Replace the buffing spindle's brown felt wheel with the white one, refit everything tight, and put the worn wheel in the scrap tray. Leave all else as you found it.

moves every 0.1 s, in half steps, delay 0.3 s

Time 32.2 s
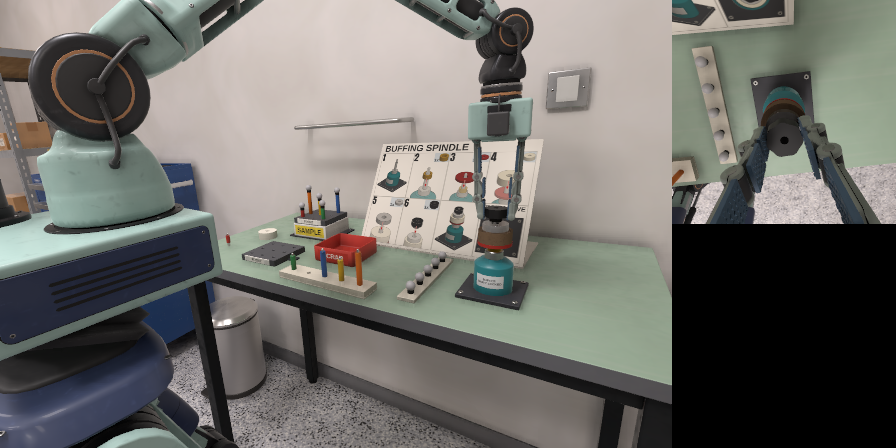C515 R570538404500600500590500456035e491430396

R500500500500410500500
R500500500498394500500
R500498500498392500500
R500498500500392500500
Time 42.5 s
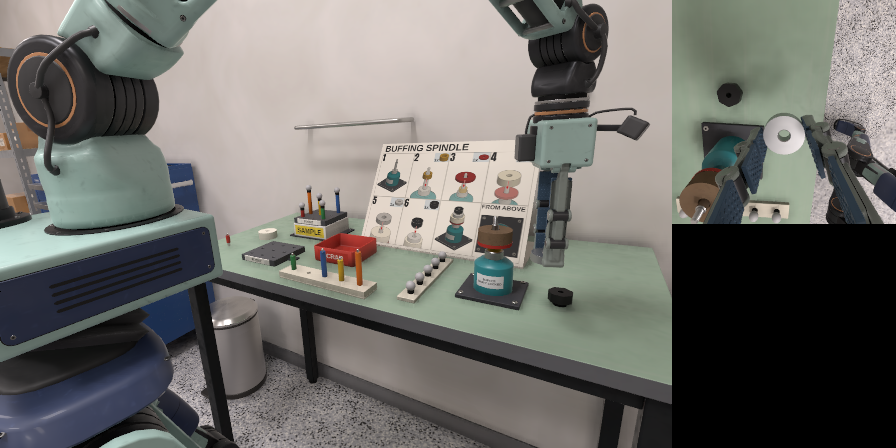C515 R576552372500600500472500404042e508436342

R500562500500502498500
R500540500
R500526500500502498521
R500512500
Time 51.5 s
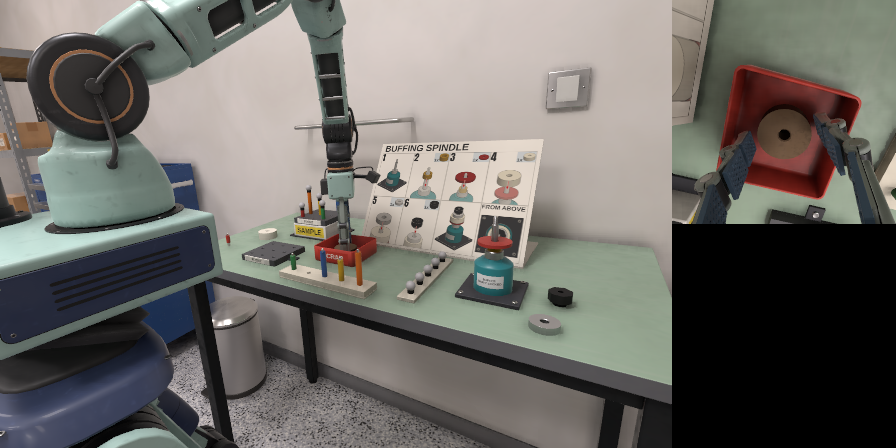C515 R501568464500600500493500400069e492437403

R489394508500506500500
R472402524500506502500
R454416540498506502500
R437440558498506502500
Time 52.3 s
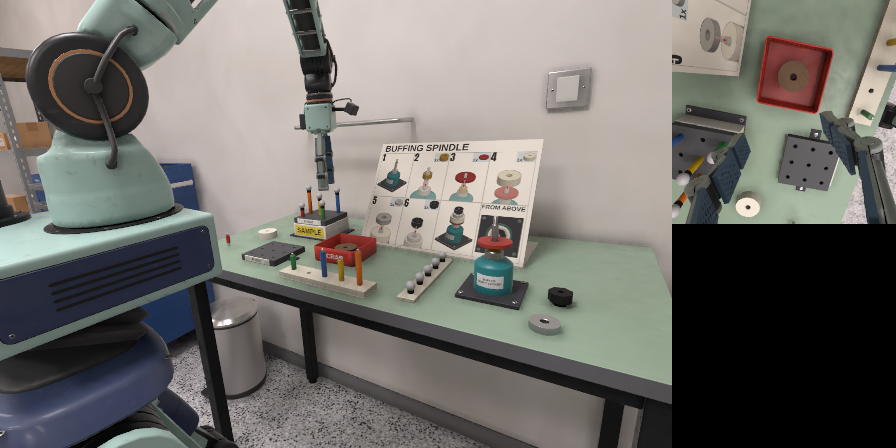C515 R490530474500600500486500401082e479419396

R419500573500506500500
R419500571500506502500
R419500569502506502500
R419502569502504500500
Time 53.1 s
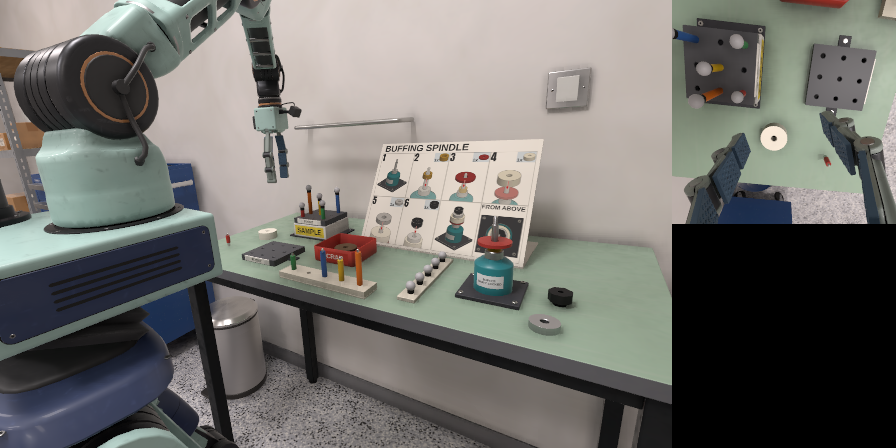C515 R454529506500600499477499403082e463431421

R472594526502506500500e481558534
R486606514502506500500e492554525
R495602505502504500500e499548518
R502586500e502540512
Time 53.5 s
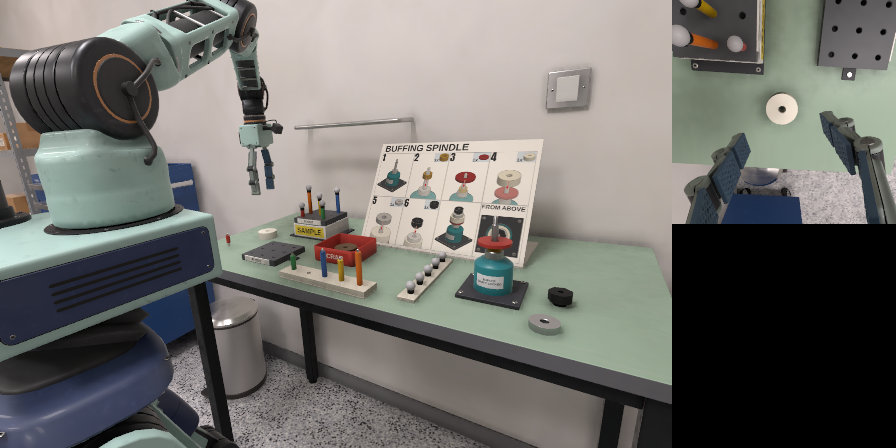C515 R440544518500600499472499404082e452450435

R502562498502502500500e503528508
R500532500e502514502
Re502504500
hold
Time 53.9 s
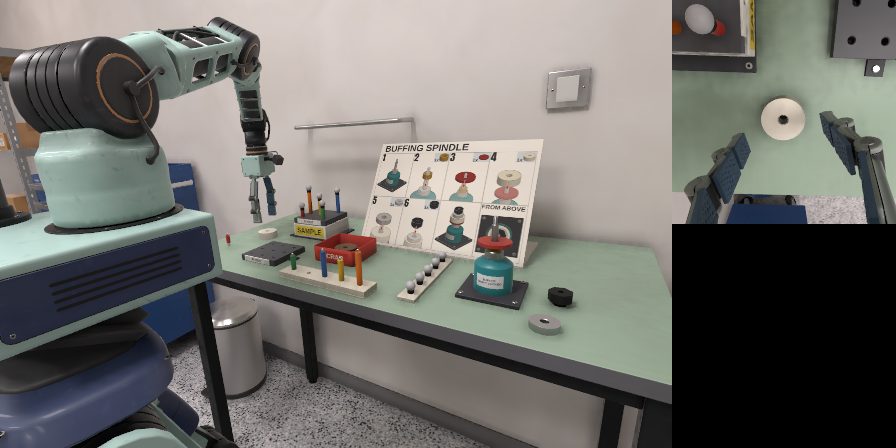C515 R440562518500600499470499405082e452458438

hold
R502518500
R504536501500500498500
R502542500
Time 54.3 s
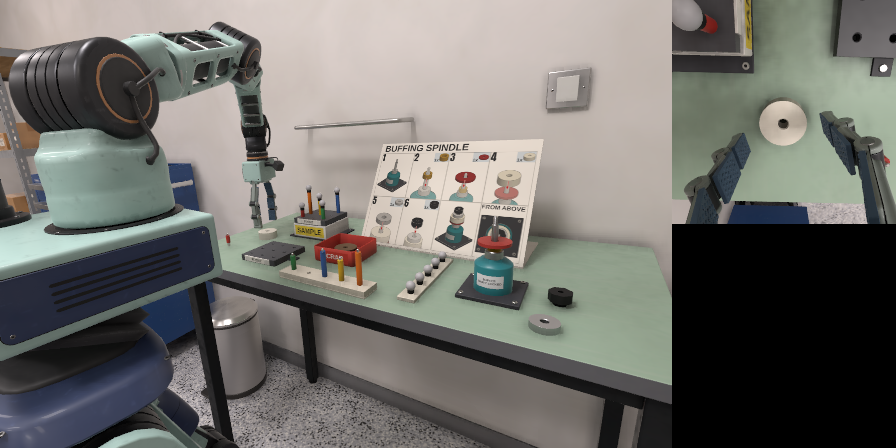C515 R440564518500600500470500405082e452460439

R500532500
R500522500
R500512500
R500506500
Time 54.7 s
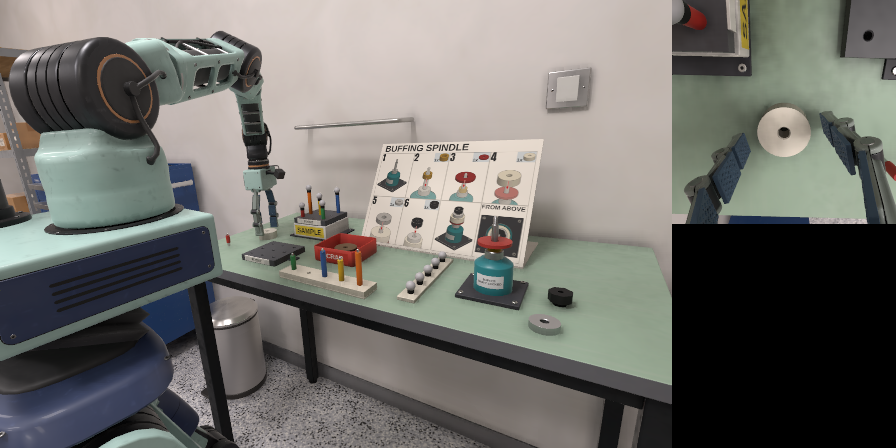C515 R440571519500600500470500405082e452463440

hold
hold
R500498500500500500460
R500498500500500500460
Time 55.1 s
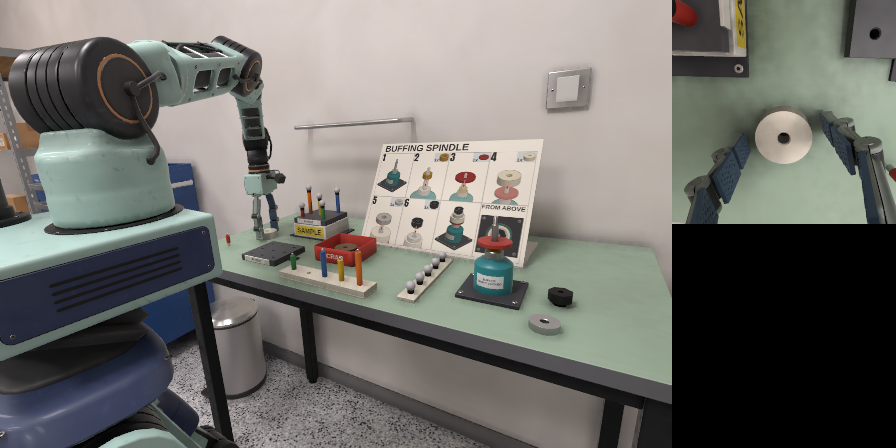C515 R440573518500600500470500405082e452465440

R500500500500500500460
R500500500500500500460
R500500500500500500460
R500500500500500500490
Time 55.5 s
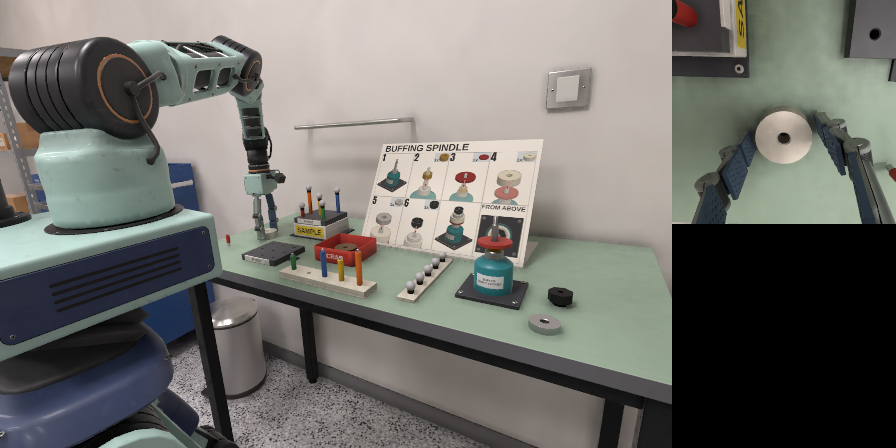C515 R440573518501600500470500405064e452465440

R500500500500500500490
R500500500500500500490
hold
hold
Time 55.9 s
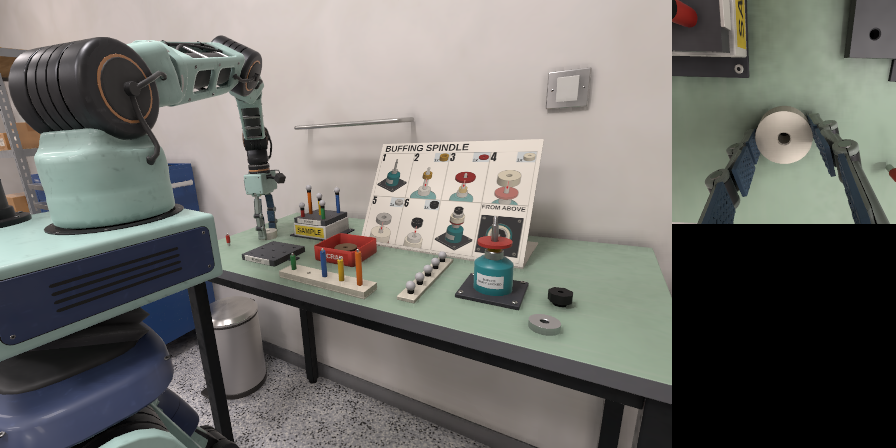C515 R440573518500600500470500405056e452465440

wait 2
R500476500
R500448500
R500418500
R498404500500498500500
R500394498
R503394494498498502500
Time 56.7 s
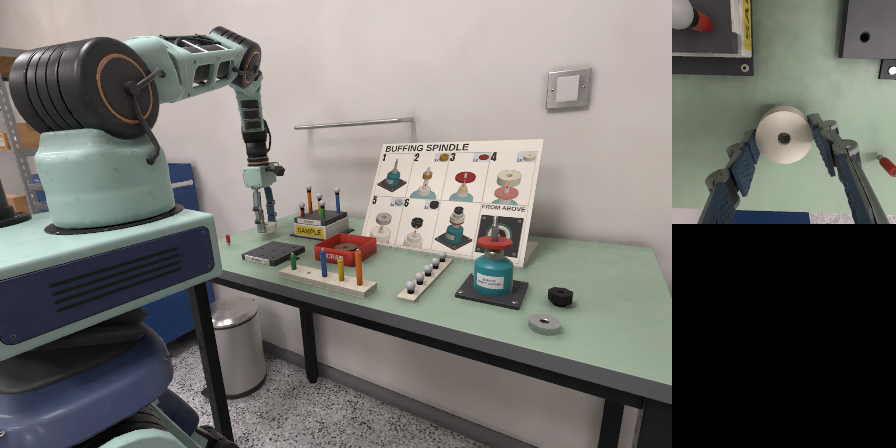C515 R440563519501600501470501405056e452458438

R514392488
R528400476498498500500
R546420458
R565442445498498500500
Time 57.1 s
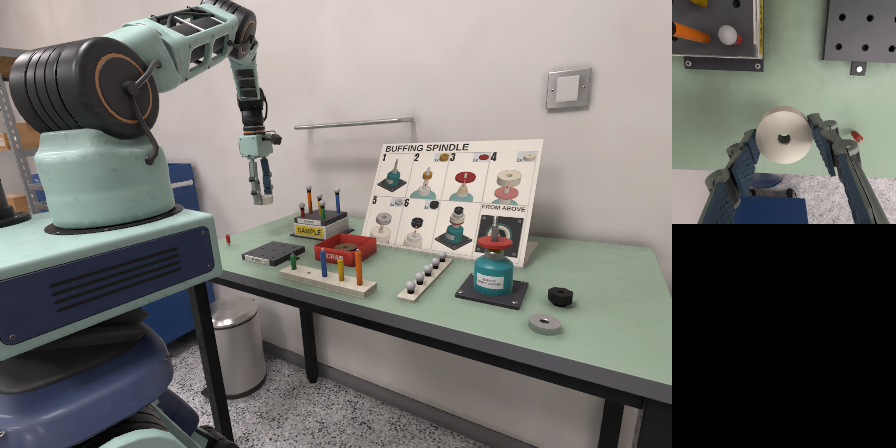C515 R441542518500600501471501404056e452449435

R576468434e555446441
R581486431498498502500
R581496429
R581500429498498500500
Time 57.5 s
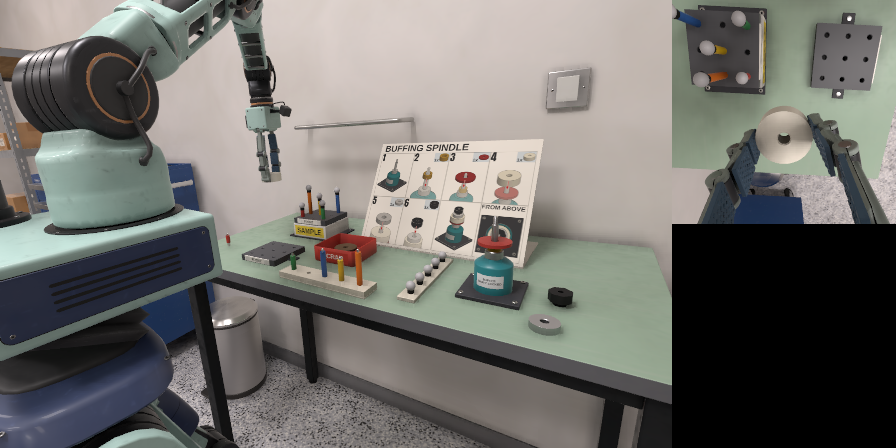C515 R452526508501600501472501404056e458434425

R581500429
R583500427500498500500
R583500427500496500500
R585500427
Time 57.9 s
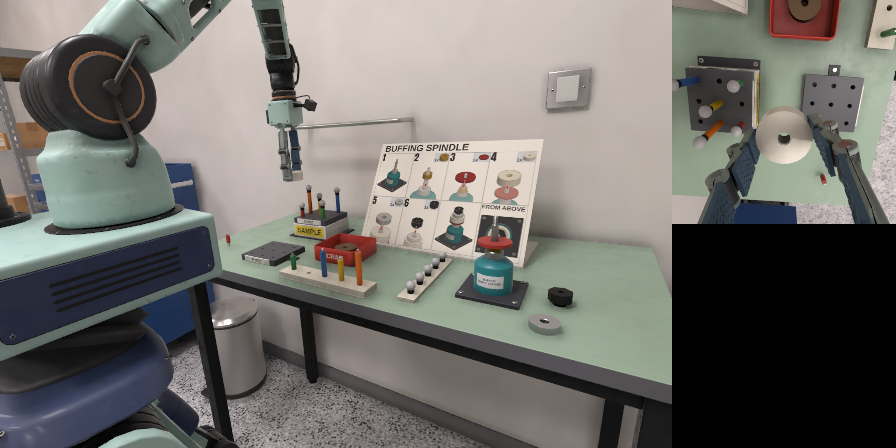C515 R470526492500600500474500404056e469425411

R583500429498498500500
R583500427
R583500427
R583500429498498500500
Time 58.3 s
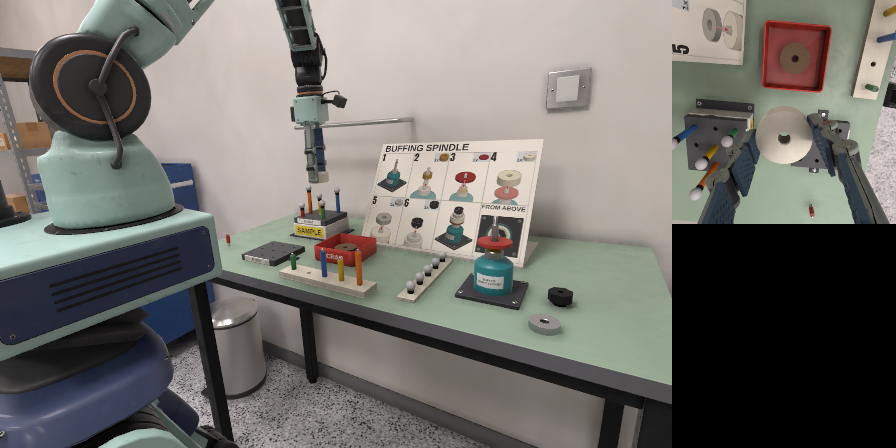C515 R488526476500600501476501403056e476418398

R581500429
R584500425498498498500
R585498425500498498500
R583500427500498500500
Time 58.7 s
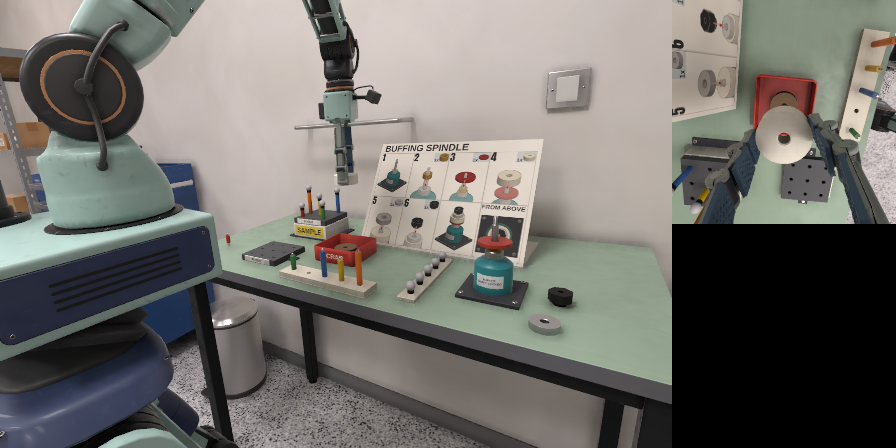C515 R506526460500600500477500403056e481415387

R581500429498498500500
R583500427
R583500429
R583500427500498500500
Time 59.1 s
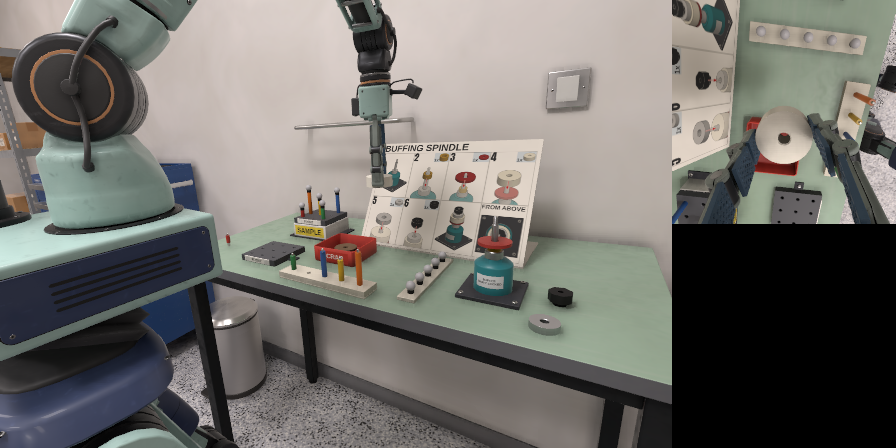C515 R525526444500600500479500402056e485414377

R581500429e530516460
R583500427498498498500e530520460
R583500427498498498500e527522466
R581502429e527524469
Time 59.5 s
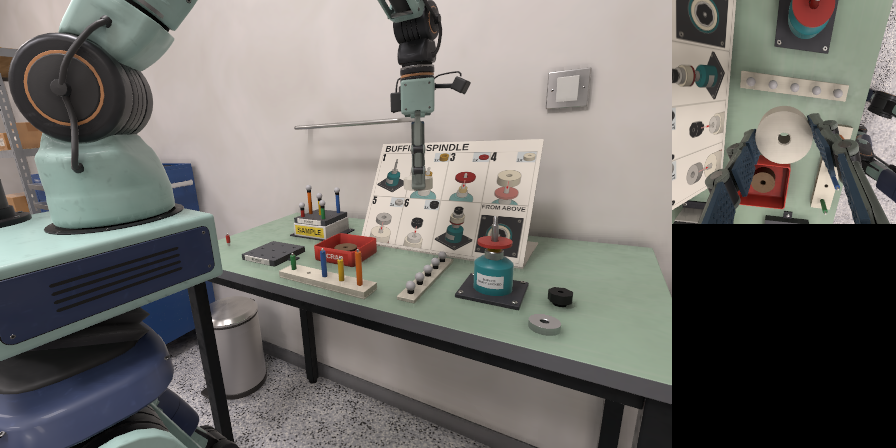C515 R545525426500600500480500402056e493417366

R579508431500498500500e530528472
R572516438
R549532456
R523540479
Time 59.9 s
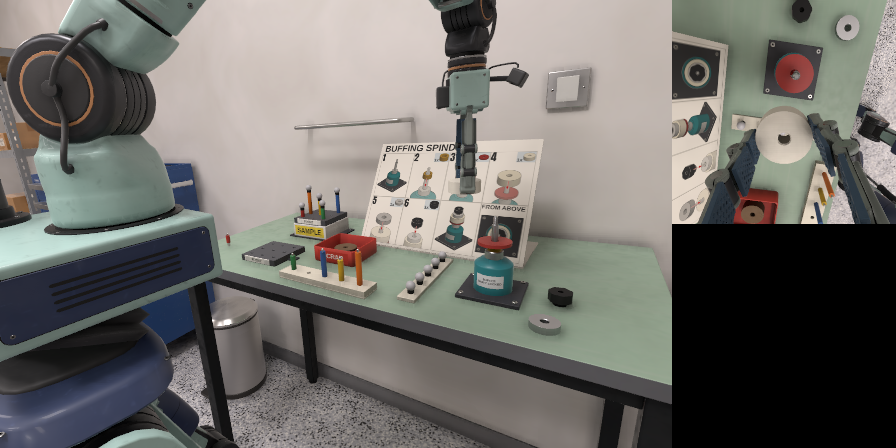C515 R561526412500600500481500402056e497422361

R507526495
R500508500
hold
hold
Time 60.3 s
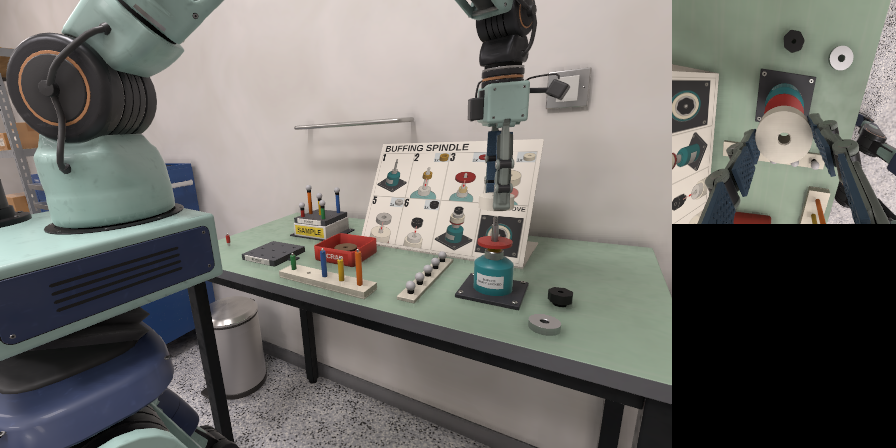C515 R570533404499600500482500402056e503428357

R502510500
R502520500
R502526500
R500528500
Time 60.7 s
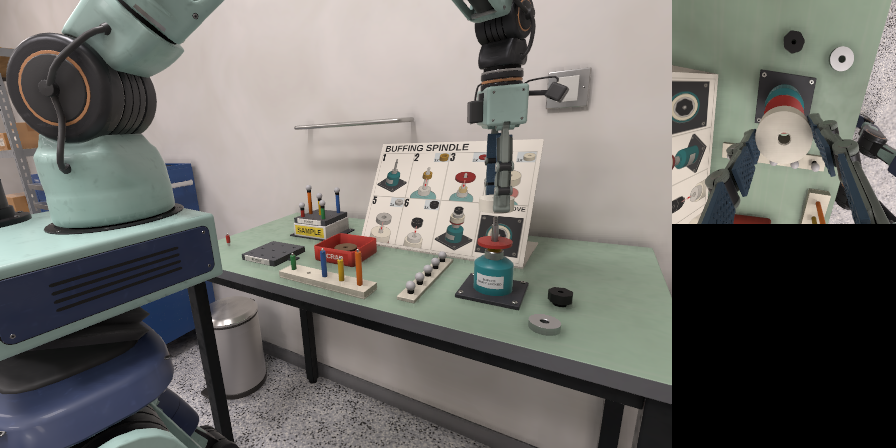C515 R570533404500600500482500402056e503428357

R500530500
R500532500
R500532500
R502532500500498498500
